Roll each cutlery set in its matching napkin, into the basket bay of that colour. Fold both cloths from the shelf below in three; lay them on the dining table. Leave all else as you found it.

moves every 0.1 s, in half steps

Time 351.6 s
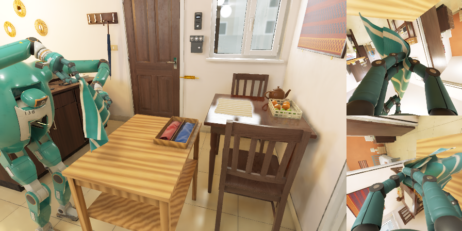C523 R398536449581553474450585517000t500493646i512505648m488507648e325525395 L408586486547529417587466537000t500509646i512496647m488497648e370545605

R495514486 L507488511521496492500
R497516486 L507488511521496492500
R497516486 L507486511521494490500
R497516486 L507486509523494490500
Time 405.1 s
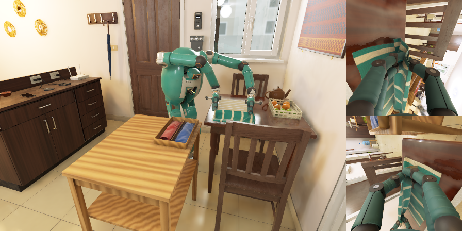C523 R582632600485553417510585552000t500493646i512504648m488507648e551543622 L642635577473553420483415450000t500509646i512496647m488497648e657562687

R502508506 L504508504
R500508506 L504508504
R500510506e500516500 L504506504
R500510506e498518498 L502506504
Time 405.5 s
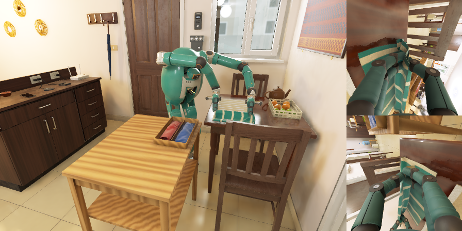C523 R582634601485553417510585552000t500493646i512504648m488507648e551546623 L642636578473553420483415450000t500509646i512496647m488497648e657564688

R500510506e500516500 L502508504
R502510506e500514502 L504508504
R503510508e500516502 L504510506
R503508508e500514502 L504506504
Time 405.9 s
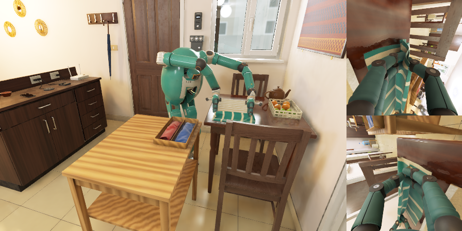C523 R583636602485553417510585552000t500493646i512504648m488507648e551549623 L643638579473553420483415450000t500509646i512496647m488497648e657565689

R500510506e500514502 L502508504
R500510506 L502508504
R502508506 L504506502
R500510506 L504508502
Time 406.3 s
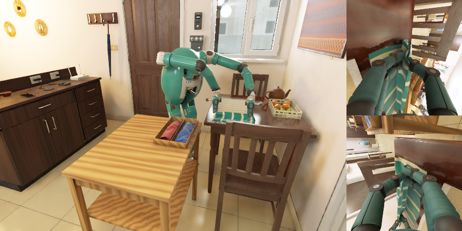C523 R584638604485553417510585552000t500493646i512504648m488507648e551551624 L643640581473553420483415450000t500509646i512496647m488497648e656567689

R500510504 L502506502
R500510504 L502506502
R500508504e498516496 L502506502
Re496514494
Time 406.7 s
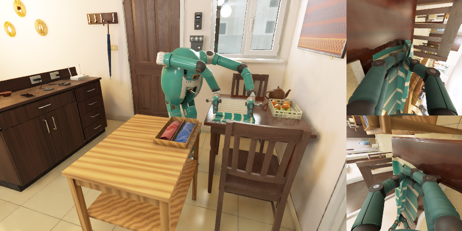C523 R584640605485553417510585552000t500493646i512504648m488507648e551554624 L644641581473553420483415450000t500509646i512496647m488497648e656568690

hold
hold
hold
hold
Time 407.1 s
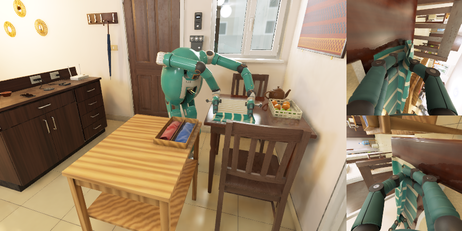C523 R584640605485553417510585552000t500493646i512504648m488507648e550555624 L644642581473553420483415450000t500509646i512496647m488497648e656568690

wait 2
R498500502500500502500 L500500500
L500500504
R496502504 L499500508
R496502506 L499500508
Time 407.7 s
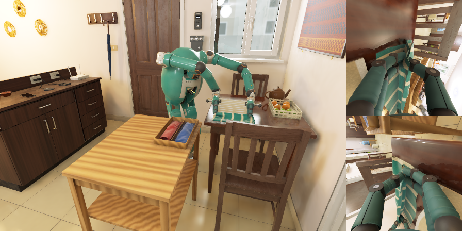C523 R584640605485553417509585552000t500493646i512504648m488507648e550555624 L644642583473553420483415450000t500509646i512496647m488497648e656568691

R496502506 L499500508
R496500506500502500500 L499500510
R496500506 L499500512
L499500512
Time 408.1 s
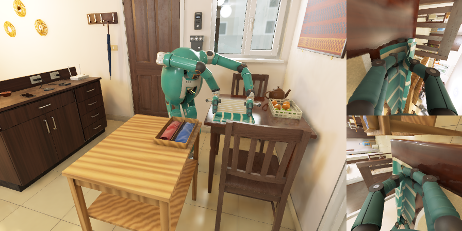C523 R583640606484553417510585552000t500493646i512504648m488507648e551555624 L643642585473553420483415450000t500509646i512496647m488497648e657568693

R498502504 L499502510
R498502504 L499500508
R498500504
L500500502
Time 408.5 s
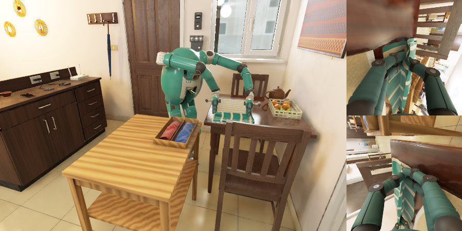C523 R583640607484553417509585552000t500493646i512504648m488507648e551555625 L643642586473553420483415450000t500509646i512496647m488497648e658568695

hold
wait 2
Rt500509495i500492496m500493496 Lt500491495i500506496m500507495
Rt500499498i500503498m500502498 L500500500500498502500t500500498i500496498m500496498
Rt500490499i500512499m500510499 Lt500509499i500487499m500486499
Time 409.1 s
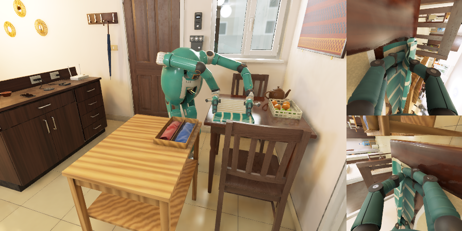C523 R583640607484553417509585552000t500492645i512505647m488508647e551555625 L643642586473553419484415450000t500509645i512494646m488495646e658568695

R500498500t500487500i500515500m500512500 L500498502500500500500t500512500i500485500m500484500
R502496502i500514500m500511500 L500496504i500487501
R504492506i500507500m500506500 L503494508i500494500m500493500
R505492512t500498500 L503494514i500498500
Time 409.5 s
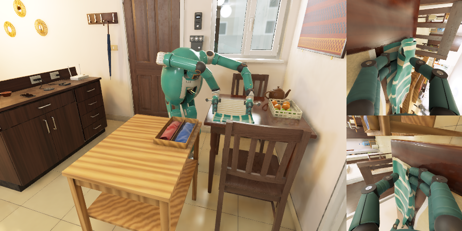C523 R583639608484553417510585552022t500480646i512519646m488519646e551555625 L644641588473553419484415450022t500520645i512481646m488481647e658567696

R505496518 L506496520502500500500
R508498523 L508498523
R508498525502500500500 L508496523502500500500
R508498525504500500500 L508498523
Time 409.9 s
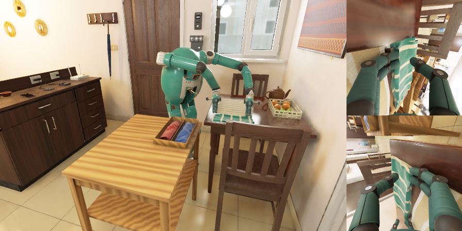C523 R585638613484554417510584553022t500480645i512519646m488519646e552555627 L645640593474554420484416448023t500521645i512481646m488481646e659565700

R508496523504498498500 L508496523504500498500
R508496521 L508496523
R508494521504498500500 L508494521504500500500
R508492523504496500500 L508494523
